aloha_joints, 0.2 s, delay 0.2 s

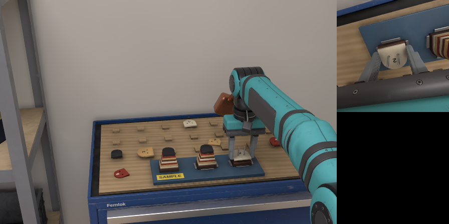R joints -23 -10 104 0 86 1, 512 197 55, -1 1 -100, -38 92 1, 50. Base. Camera -551 118 705, 86 24 -44, 27 -96 -1
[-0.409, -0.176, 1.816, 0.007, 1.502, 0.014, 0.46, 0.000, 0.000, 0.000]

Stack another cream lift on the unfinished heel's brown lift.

[-0.410, -0.178, 1.832, 0.007, 1.486, 0.014, 0.37, 0.000, 0.000, 0.000]
